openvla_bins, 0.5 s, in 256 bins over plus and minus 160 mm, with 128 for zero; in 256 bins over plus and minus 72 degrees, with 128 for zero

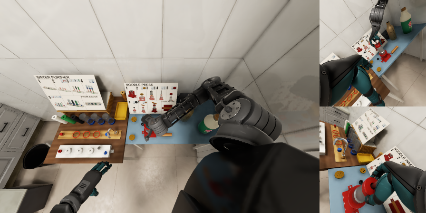R -81 129 734, 1 46 89, -66 -66 36, 51, tips 15 14 124, 24 79 126, 6 80 125, -10 43 56. L -269 343 504, -1 45 89, -28 86 -44, 96, tips 15 12 123, 21 -106 124, 4 -106 125, -13 -107 122. Base. Head -60 63. Camera 917, 0 -45 -89

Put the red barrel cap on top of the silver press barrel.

128 128 129 128 120 113 171 126 107 130 129 142 129 128 141 129 128 127 130 128 128 128 128 128 128 255 128 128 128 128 128 128 128 128 128 128 128 128 128 128 128 128 128
